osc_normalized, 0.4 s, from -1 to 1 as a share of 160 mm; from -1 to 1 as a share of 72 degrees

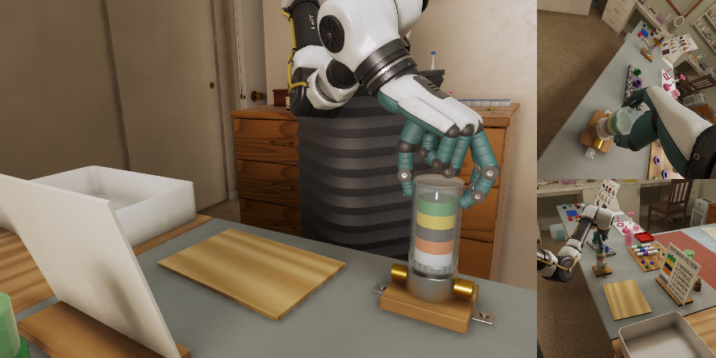R 588 -231 149, 0 0 -100, 80 60 0, 48, tips 14 13 124, 24 75 125, 6 77 125, -10 42 56, -22 42 51. Camera 964 -538 296, -93 24 -27, 27 96 -5

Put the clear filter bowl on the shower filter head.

[-0.004, 0.001, 0.004, -0.001, 0.000, -0.590, 0.31, 0.000, 0.000, 0.000, 0.000, 0.000, 0.000, 0.000, 0.000, 0.000, 0.000, 0.000, 0.000, 0.000, 0.000, 0.000]
